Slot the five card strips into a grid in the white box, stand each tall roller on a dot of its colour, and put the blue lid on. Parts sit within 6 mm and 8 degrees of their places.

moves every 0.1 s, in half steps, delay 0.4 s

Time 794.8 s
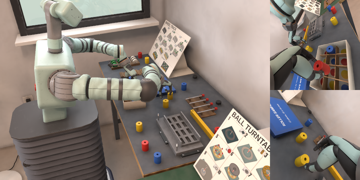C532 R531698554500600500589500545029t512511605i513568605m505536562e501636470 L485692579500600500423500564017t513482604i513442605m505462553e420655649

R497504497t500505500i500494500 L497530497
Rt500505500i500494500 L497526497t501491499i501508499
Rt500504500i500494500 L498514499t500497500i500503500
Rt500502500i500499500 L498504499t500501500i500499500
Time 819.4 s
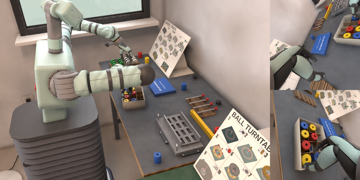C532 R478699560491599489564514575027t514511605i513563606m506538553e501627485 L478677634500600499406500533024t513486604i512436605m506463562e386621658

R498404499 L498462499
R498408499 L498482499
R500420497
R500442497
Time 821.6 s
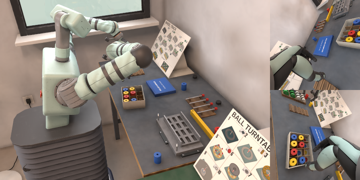C532 R478672560490599488564516575023t513515605i513564606m506537562e498604481 L478672634499600499406499533024t513486604i512436605m506463562e386616655

R498534499e513538509 L498534499e508522488
R497536497e513538509 L497534497e506528490
R497534497e513538509 L496534499e505532491
R498532499e512536508 L497532497e504536493
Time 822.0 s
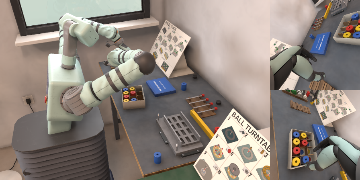C532 R478680560489599489564516575023t513515605i513564606m506537562e501612483 L478681634498600500406499533024t513486604i512436605m506463562e387616651

R497532497e512536508 L498532499e504540493
R498536496e512538508 L497534497e501544493
R498534496e511536509 L497532497e498548493
R497526497500500497500e508532506 L497526497500500497500e495550490
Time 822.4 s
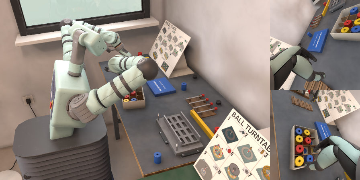C532 R478689560489599489564516575023t513515605i513564606m506537562e504620484 L478689634499600500406499533024t513486604i512436605m506463562e388621648

R494516498e503524505 L494514498e492546491
R494502498e497508500 Le494530498
Re497498500 L494494498
hold
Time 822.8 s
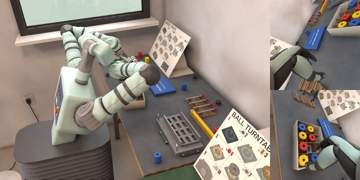C532 R478697559489599489564515575023t513515605i513564606m506537562e506627486 L478697634499600500406499533024t513486604i512436605m506463562e388630646

R497498497500500500500 L498498499500500500500
hold
hold
hold
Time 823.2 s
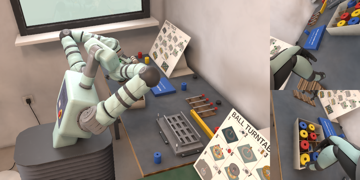C532 R478699559490599488565515575023t513515605i513564606m506537562e505629486 L478698633500600500406500533024t513486604i512436605m506463562e385636643

hold
R497496497 L497496497t500503500i500496500
hold
hold
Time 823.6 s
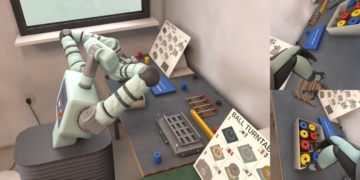C532 R478699559490599488565515575023t513515605i513564606m506537562e505629486 L478698634500600500406500533024t513486604i512436605m506463562e385636644

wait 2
R503498500 L502498501
R517494504 L507498514500498500500e511514518
R537488506 L515498531500496500500e515524526
R562478501 L527496555500486500500e526522528
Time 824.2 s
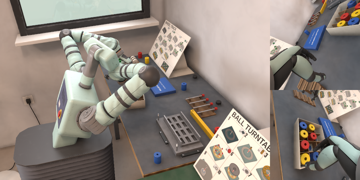C532 R478699559490599488565516575023t513515605i513564606m506537562e505629486 L478698634500600500406500533029t512489604i512432605m506463562e385636643

R582468491t500498500i500502500 L537496574502476501500
R581464464501498498500t500496500i500504500 L542494580503468500500
R571464435503494497500 L544494584501464498500
R558470413503490497500 L544494584501464498500
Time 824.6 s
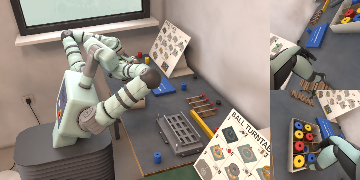C532 R484697560490599488565516575023t513515605i513564606m506537562e507631484 L480698639500600499405500530029t512489604i512432605m506463562e386639646

R546478403504488498500 L542494586503464500500
R534484395504486498500 L542494586503462500500
R524488392503486497500 L542494586503462500500
R517494391503486497500 L544494587503462500500
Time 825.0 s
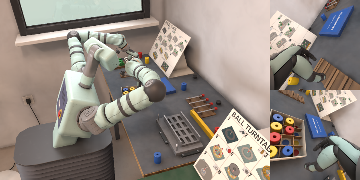C532 R501690550491599489562514577028t513512605i513567606m506537562e509635468 L490698658500600499400500506029t512489604i512432605m506463562e394642651

R512496390504486498500 L543496589504464498500
R508498389504486498500 L542496586504466498500
R504502388503486497500 L539494578503470500500
R502502386503484497500 L532494558503482500500
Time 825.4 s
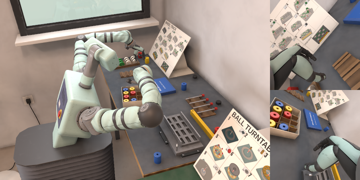C532 R509687527494600492554510584029t513511605i513567606m506537562e504643440 L500697677499600499402499479029t512489604i512432605m506463562e403652658

R499502387504484498500 L520496538503492500500
R498502388504486498500e397530454 L509496518
R498504388503486500500
R501504388503486500500 L498496499
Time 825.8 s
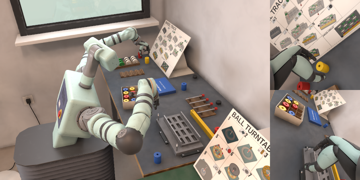C532 R511687503497600495545505589029t513511605i513567606m506537562e484652416 L509697695500600499410499457029t512489604i512432605m506463562e418670664

R502506389501488498500
R500518395500492500500e444526492
R498528407500496500500
R497530432
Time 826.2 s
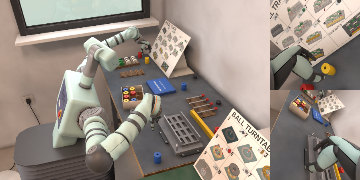C532 R511689478499600499535501594029t513511605i513567606m506537562e459659404 L511697699499600499411499455029t512489604i512432605m506463562e425673663

R497526458
R497514479
hold
hold
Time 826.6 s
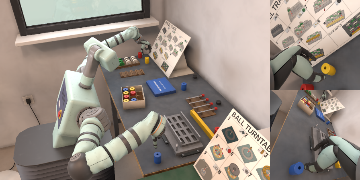C532 R512694457500600501530499595029t513511605i513567606m506537562e444665402 L511697699500600500411500455029t512489604i512432605m506463562e425673663

hold
L500512497501500498500
L502528494
L500534494
L497532497t500496500i500503500
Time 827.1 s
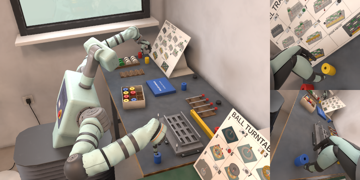C532 R511697453500600500530500595029t513511605i513567606m506537562e440666402 L511697699500600500411500455029t512489604i512432605m506463562e425673663

L497524500t500494500i500505500
L498514499i500505500
Lt500495500i500506500
L498498499t500496500i500506500
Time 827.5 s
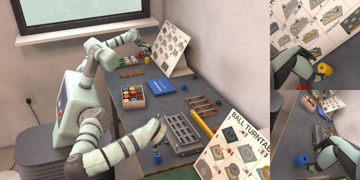C532 R511697453500600500530500595029t513511605i513567606m506537562e440666402 L512702698500600500411500455029t512489604i512432605m506463562e423675664

Lt500496500i500506500
Lt500496500i500504500
L497494500i501504499
L496478499t500493498i501508498m500500498
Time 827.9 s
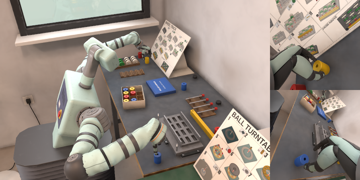C532 R511696453500600500530500595029t513511605i513567606m506537562e440666402 L512706698500600500411500455021t513484605i512437605m506463562e422676664

L497456497t501489497i502512497m500500497
L496430486i501511497
L495414469500502500500t501489497i501512497m500500497
L491432437500508500500t501489498
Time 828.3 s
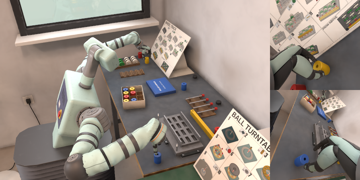C532 R511697453500600500530500595029t513511605i513567606m506537562e440666402 L512706698500600500411500455017t513482605i512440606m506463562e423676664

L485464406501516498500m500500497
L480486394501526498500
R498496499 L481496389500534500500
L484500389498538499500i502511498m500500497
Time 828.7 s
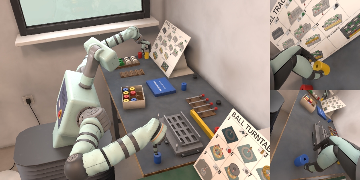C532 R511696453500600500530500595029t513511605i513567606m506537562e440666402 L512693695500600500410500456016t513481604i513442605m506463559e424672663

L483502391500538497500
L483502391500540497500
L481502389498540499500
L483502391498538499500m500499499e500498500
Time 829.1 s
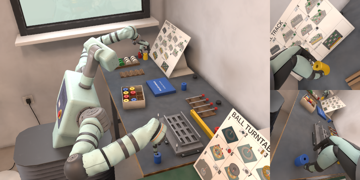C532 R511696453500600500530500595029t513511605i513567606m506537562e441666402 L509688673501600502404502473016t512481604i512442605m506463556e415665663

L483502391498540499500e513510503
L483502391501540498500e523522507
L483502391501540498500
L484500389498540499500
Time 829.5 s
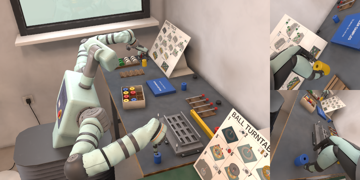C532 R511696453500600500530500595029t513511605i513567606m506537562e441665402 L505689649503600503400503502016t513481604i513442606m506463554e409660662

L484500389498538499500
L483502391500540497500
L483500391500540497500
L484500389500538500500
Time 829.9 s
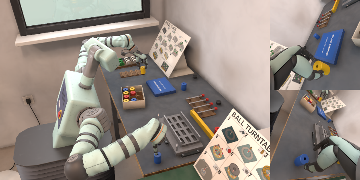C532 R511697453500600500530500595029t513511605i513567606m506537562e441666402 L503690628505600503404504527016t512481604i513442606m506462553e413663662

L484500389500538500500
L484500392500532497500
L483500399500522497500
L487500423498512499500
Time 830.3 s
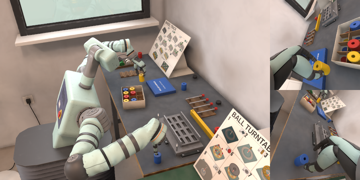C532 R511696453500600500530500595029t513511605i513567606m506537562e441666402 L499690601508600502418505557016t513481604i513442606m506462553e428671663

L490498450497506500500
L494498474
hold
hold
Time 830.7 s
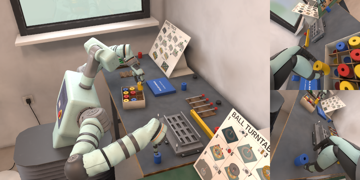C532 R511697453500600500530500595029t513511605i513567606m506537562e441666402 L496691577509600502433505574016t512481604i513442606m506462553e448674656

hold
hold
hold
L497498503
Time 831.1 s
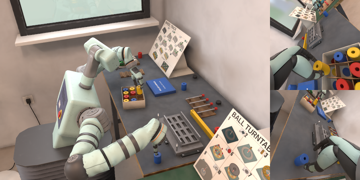C532 R511697453500600500530500595029t513511605i513567606m506537562e441666402 L495691570509600501435505576016t512481604i513442606m506462553e454674653

hold
hold
hold
R497512500 L498500496500502500500t502489498i501511497
R496528502 L498508493500504500500
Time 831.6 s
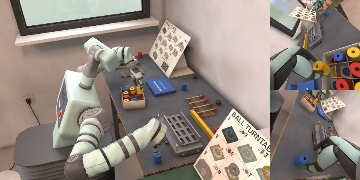C532 R511697453500600500530500595029t513511605i513567606m506537562e441666402 L495691570509600500435506576016t513481604i513442606m506462553e453674653

R496532502 L498520496
R497532500t500504500i500497500 L497530500
R497524500t500506500i500495500 L496536502500500497500
R499512502i500495500 L497536500501500496500
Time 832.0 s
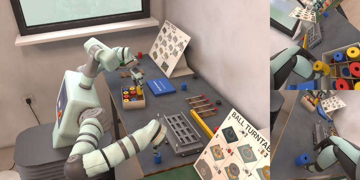C532 R511699453500600500530500595029t513511605i513567606m506537562e440666402 L495692570509600500436505577017t513481604i513442605m506462553e454674653

R499504502t500505500i500494500 L497532500501500496500
R497498500t500504500i500494500 L497526500500500494500t500491498i501508498e494534500
Rt500504500i500494500 L497514500t500497500i500503500
Rt500501500i500498500 Lt500501500i500499500
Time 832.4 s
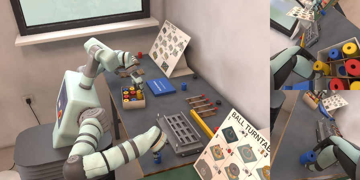C532 R511706453500600500530500595023t513515605i513564606m506537562e439667402 L495700569510599500437506577017t513481605i512442605m506462553e453679653

Rt500505499i501494499 L499498502t500501500i500499500
Rt500509498i501491498m500500498 L499498502t500502500i500498500
Rt501511497i502488497m500500497 Lt500502500i500498500
Ri501489497 Lt500504500i500495500m500500501
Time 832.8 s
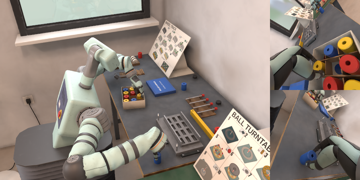C532 R511706453500600500530500595018t513518605i513559606m506537562e439667402 L495705569513599500437508577018t513482605i512441606m506462553e452685654

Rt501512498i501487497m500500497 Lt500502500m500501505
Li501498500m500500505
Rm500500497 Lm500500505
R497496503 Lm500500505
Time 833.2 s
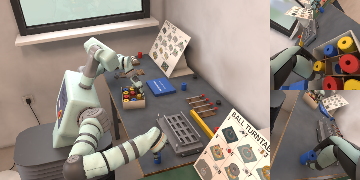C532 R511706453500600500530500595016t513519604i513558606m506537560e439667402 L495705569513599500437508577021t513484605i512439606m506462553e452685654

hold
Ri502488497m500500498
hold
hold
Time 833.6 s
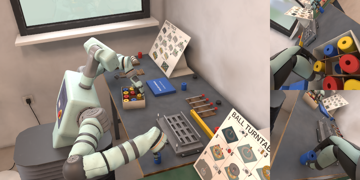C532 R511706453500600500530500595016t513519605i512558606m506537557e439667402 L495705569513599500437508577024t513486605i513436606m506463559e452685654

R497476500m500501498e508500499 L497478503
R497454503e516496500 L497460510
R498430512e521488500 L498458543500494500500
R497416529e531482500 L499466578500488500500t500502500i500498500
R495434561e543478502 L501480598499478502500t500504500i500496500
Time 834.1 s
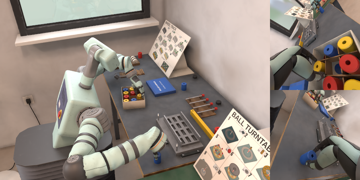C532 R511706453500600500530500595016t513519605i513558606m506537554e439667402 L495704569513599500437508577024t513486605i513436606m506463562e452685654

R495460593500502500500e557476504 L503494605499470502500
R496482607500504500500e566478506 L503498602499466502500
R496494610501506498500e573476513 L501498595499462502500
R496498610503508497500 L500498592499462502500
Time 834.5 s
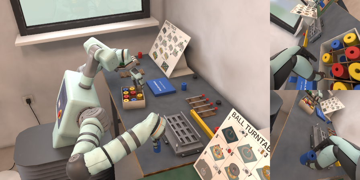C532 R511693456500600500530500595017t513519605i513558606m506538553e442665402 L495697579513599501433508574024t513486605i513435606m506463562e443679658

R493498610501506496500 L500496592499462502500
R490498610501506496500 L499498594499462502500
R488500610503506497500 L499498594499462502500
R485500610504506495500 L499496594499462502500
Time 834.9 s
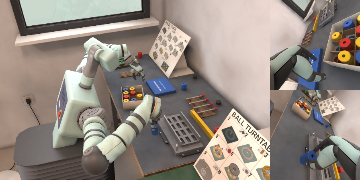C532 R511688481500600499533501594017t513519605i513558606m506538553e456660404 L496697604511599502415508551030t513490605i513432606m506463562e421671664

R486502609504506495500e605472577 L499496594499462502500
R483502609503506497500 L499496594499462502500
R479500611503508497500 L498496595499462502500
R478502610503508497500 L499498594499462502500
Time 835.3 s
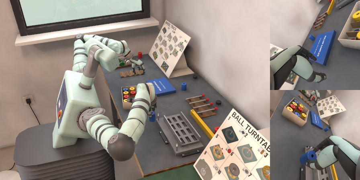C532 R509688505503600499538500593017t513519605i513558606m506538553e477654412 L497697624508600503403507525030t513490605i513432606m506463562e403649657

R479502608503506497500 L500498592499462502500
R477502607503506497500e548472625 L499496591499462502500
R475502607503506497500 L499496591499462502500
R473502606502506494500 L500496592499462502500
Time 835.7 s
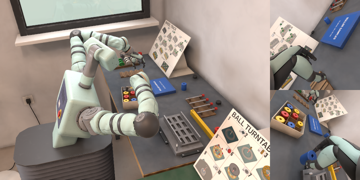C532 R505689530505600500543498590017t513519605i513558606m506538553e500647432 L497696646506600503400506496030t513490605i513432606m506463562e399641652

R473500606502506494500 L500496592500462500500
R473502603503504497500 L500498589500462500500
R475502594503504500500 L501496588499462502500e525574542
R482502571 L500494592499462502500e529638562
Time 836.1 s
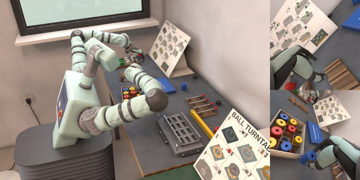C532 R500690554506600500547497588017t513519605i513558606m506538553e511641459 L498697667503600502406504467030t513490605i513432606m506463562e400641651

R487502546 L496498597500460500500
R492500522501500498500 L498502595499460502500
L502498593500464503500
R501496496 L503496592502470501500
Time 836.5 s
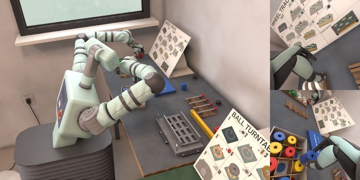C532 R495691576507600500550496586017t513519605i513558606m506538553e511637486 L499696688502600501419502441030t513490605i513432606m506463562e405649657

L502496591502478501500
L503498571502488501500
L504498545
L502496520
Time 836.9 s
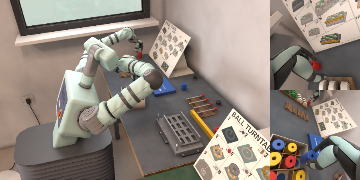C532 R494691580508600500550496586017t513519605i513558606m506538553e509637492 L498696710501600499439500421030t513490605i513432606m506463562e415672664

hold
hold
Rt500512497
hold
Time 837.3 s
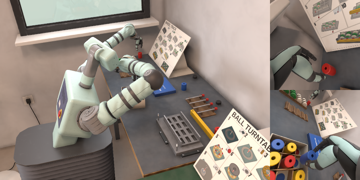C532 R494691580508600500550496586017t513519605i513558606m506538553e509637492 L499697725500600499445499416030t513490605i513432606m506463562e429676663

L500496494
R498498496 L499496492
hold
hold
R500500497 L498512493
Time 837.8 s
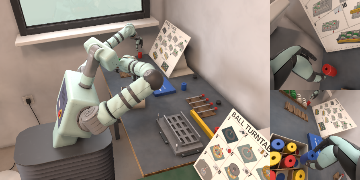C532 R494691580508600500550496586017t513519605i513558606m506538553e509637492 L499697725500600500445500417030t513490605i513432606m506463562e430676663

R500506497 L501528490
R500518497 L499532492
R500530497 L498530496t500496500i500503500
R498536499501500498500 L497522497t500494500i500505500
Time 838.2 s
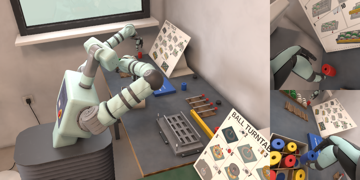C532 R494691580508600500550496586017t513519605i513558606m506538553e509637492 L499697724500600500445500417030t513490605i513432606m506463562e430676663

R497538497501500496500 L498514496
R497532497500500494500 Lt500495500i500506500
R497524497501500496500t500509498i501491498 Lt500496500i500506500
R497512497t500503499i500497499 Lt500496500i500506500
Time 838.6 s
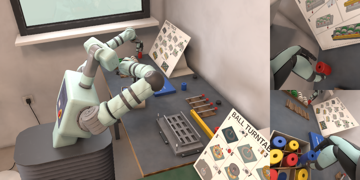C532 R494696580508600500550496586017t513519605i513558606m506538553e511639493 L499704723500600500445500417029t513489605i513432606m506463562e427679663

R500504497t500499500i500501500 Lt500495500i500506500
R500500497t500499500i500501500 Lt500497499i500504499
Rt500498500i500502500 Lt500493498i501507498m500500499
Rt500498500i500502500 Lt500489497i501511497m500500497
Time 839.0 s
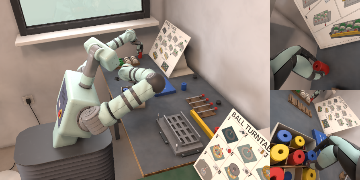C532 R494704580511599501550494586017t513519605i512558606m506538553e512643495 L500706723500600500445500417019t513483605i513439606m506463562e426680663

Rt500495500i500506500m500500501
Rt500497500i500504500m500499505 Lt500488497i501511497m500500497
Rt500499500m500498506 Lt501489498m500500497
Rm499499506
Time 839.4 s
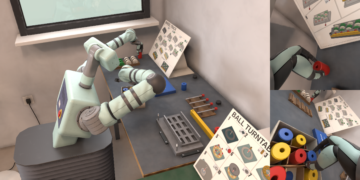C532 R494705580511599501550494586020t512517605i512560606m506538553e512644495 L500706723500600500445500417017t513482605i513442606m506463562e426680663

Rm499500505 L497494497m500500497
hold
hold
Lm500500498
